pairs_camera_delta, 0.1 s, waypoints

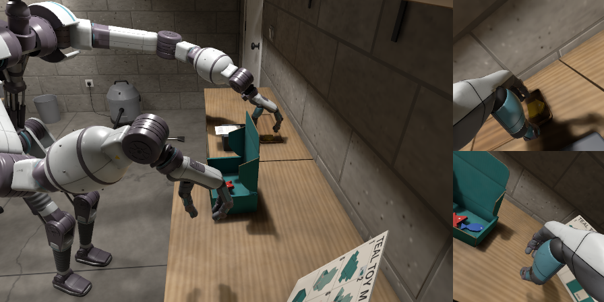R -55 151 797, 0 87 50, 100 -4 7, 35, tips 22 30 153, 30 86 154, 5 85 154. L 180 -104 1445, 0 86 51, -100 5 -8, 74, tips 21 -11 153, 30 -105 155, 5 -105 155. Base. Camera 1568, 1 -86 -51

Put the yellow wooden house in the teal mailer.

R: position x=+0 y=+0 z=+0 rotation rx=+0.3 ry=-0.1 rz=+0.1 grip=+1 thumb thumb_x=+0 thumb_y=+0 thumb_z=+0 index index_x=+0 index_y=+0 index_z=+0 middle middle_x=+0 middle_y=-1 middle_z=+0 | L: position x=+4 y=+1 z=+2 rotation rx=+0.3 ry=+0.2 rz=-0.4 grip=-17 thumb thumb_x=+0 thumb_y=-9 thumb_z=+0 index index_x=+0 index_y=+8 index_z=+0 middle middle_x=+0 middle_y=+7 middle_z=+0 | base forward=+0 left=+0 turn_left=+0.0
